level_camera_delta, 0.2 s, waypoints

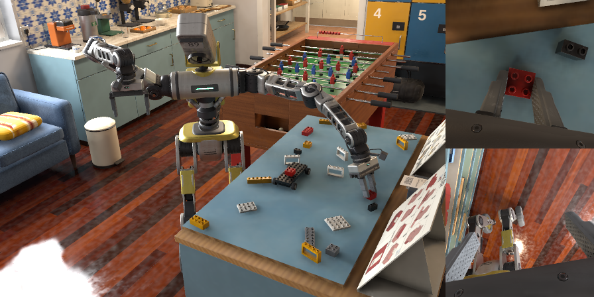R -374 601 1533, 0 100 0, -100 0 -3, 110. L 489 890 1356, 23 92 -32, -81 0 -59, 31. Base. Camera 1743, -2 45 89, 100 5 0

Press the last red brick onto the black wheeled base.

L492480506500504500490 B500500500
